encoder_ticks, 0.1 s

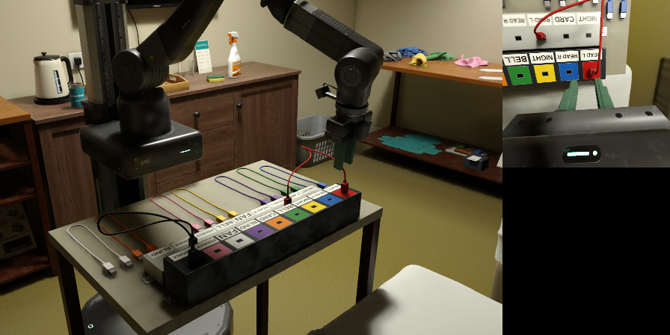R joints -22 56 62 10 68 15, 623 201 162, -16 12 -98, -4 99 12, 28. Torso joints 543. Base. Camera 1253 -632 566, -70 61 -38, 66 75 0
1796,2685,2752,2167,2827,2216,28,543,0,0,2048

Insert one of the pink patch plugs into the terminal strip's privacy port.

1809,2577,2985,2133,2558,2180,28,543,0,0,2048
